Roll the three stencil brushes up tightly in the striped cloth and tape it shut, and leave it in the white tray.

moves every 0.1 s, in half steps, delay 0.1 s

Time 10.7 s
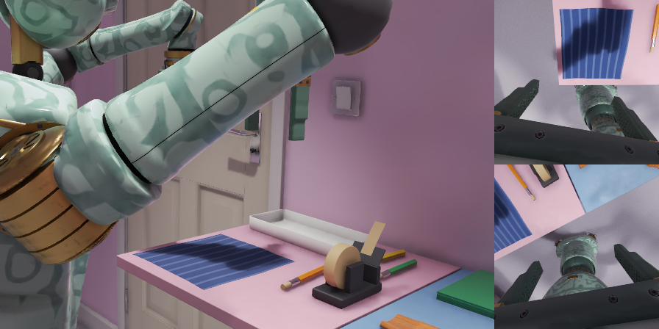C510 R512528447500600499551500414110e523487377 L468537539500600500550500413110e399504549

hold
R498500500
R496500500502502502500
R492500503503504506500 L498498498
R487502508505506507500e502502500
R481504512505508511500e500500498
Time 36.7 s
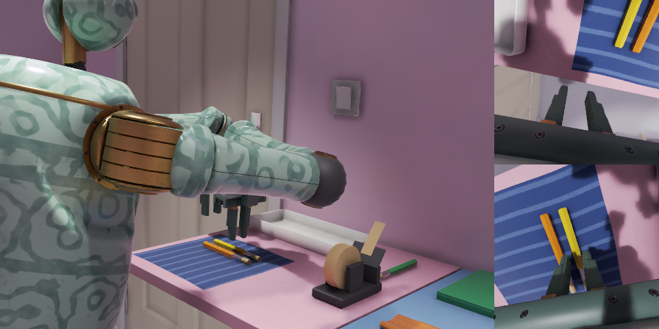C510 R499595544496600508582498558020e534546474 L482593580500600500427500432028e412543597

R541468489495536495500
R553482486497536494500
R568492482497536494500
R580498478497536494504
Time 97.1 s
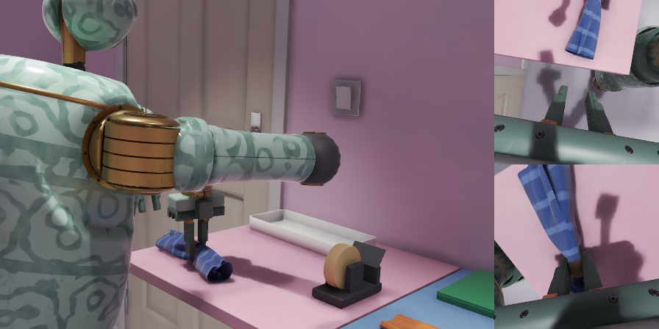C510 R477602528500600500583500555017e531540480 L447588563522594474423500436028e367548598

hold
hold
hold
hold
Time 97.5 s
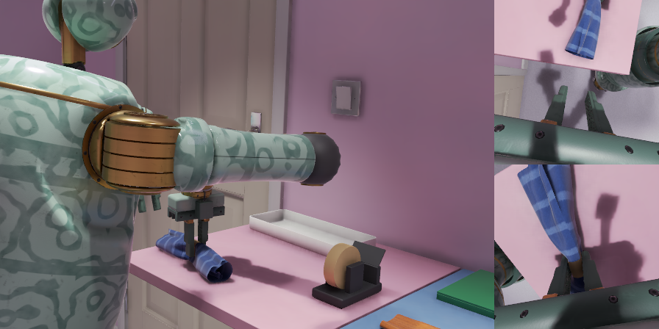C510 R477602528500600500583500555017e531540480 L447588563522594474423500436028e367548598

hold
hold
hold
hold
hold
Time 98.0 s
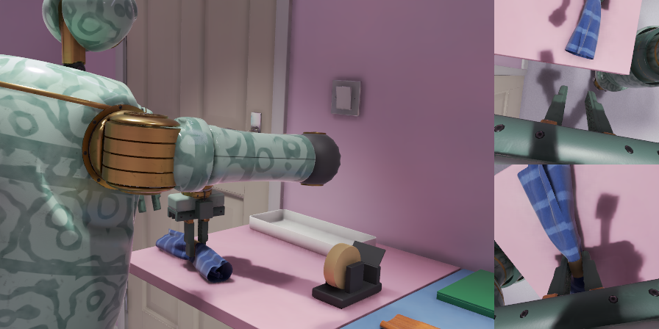C510 R477602528500600500583500555017e531540479 L447588563522594474423500436028e367548598

hold
hold
hold
hold
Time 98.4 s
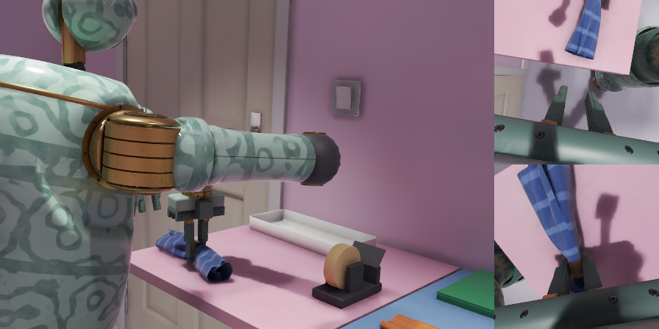C510 R477602528500600500583500555017e531540479 L447588563522594474423500436028e367548598

hold
hold
hold
hold
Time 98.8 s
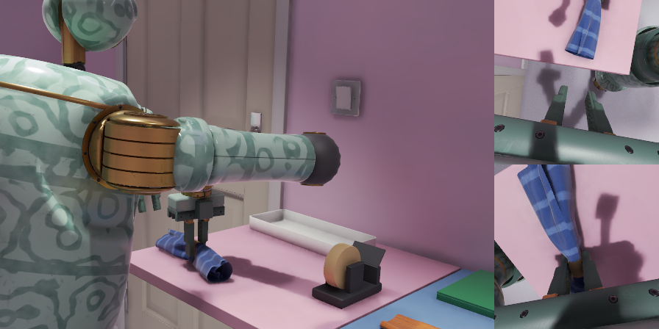C510 R477602528500600500583500555017e531540479 L447588563522594474423500436028e367548598

hold
hold
hold
hold
